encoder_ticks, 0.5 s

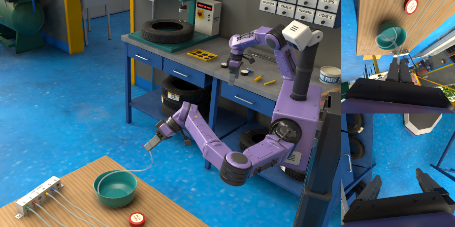R joints 160 -16 -39 115 49 -73 -29, 401 -407 1057, 0 0 -100, 0 100 0, 94. L joints 103 71 86 118 -95 -105 73, 563 366 1056, 61 40 -68, -4 88 47, 8. Torso joints 724. Base. Camera 43 1549 1951, 30 -82 -50, -93 -36 3
3870,1864,1602,3352,2601,1213,1723,94,3223,2852,3021,3395,965,850,2878,8,724,0,0,2048

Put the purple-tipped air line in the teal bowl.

3871,1864,1602,3351,2601,1212,1724,94,3174,2774,2990,3007,1048,1023,2013,0,723,0,0,2048
